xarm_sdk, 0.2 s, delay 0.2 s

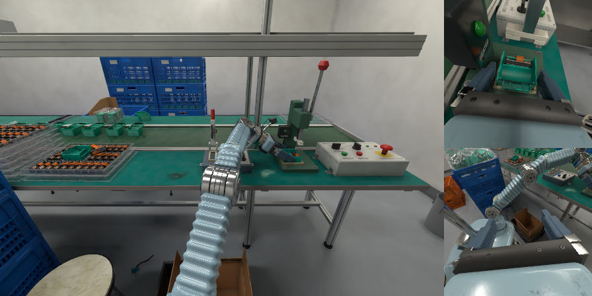R 339 -88 201, -21 91 -36, 97 25 6, 94. L 720 355 54, 61 -61 -50, -71 -70 0, 89. Camera 38 65 414, 63 64 -44, 71 -71 0
right.set_servo_cartesian([338.9, -88.2, 200.5, 169.8, -68.5, 114.2])
right.set_gripper_position(850)
left.set_servo_cartesian([720.4, 355.4, 53.8, -179.9, -59.8, -45.3])
left.set_gripper_position(802)

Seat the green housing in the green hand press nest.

right.set_servo_cartesian([339.0, -88.2, 200.6, 169.6, -68.5, 114.4])
left.set_servo_cartesian([712.2, 363.6, 59.5, -180.0, -60.0, -45.2])
left.set_gripper_position(850)
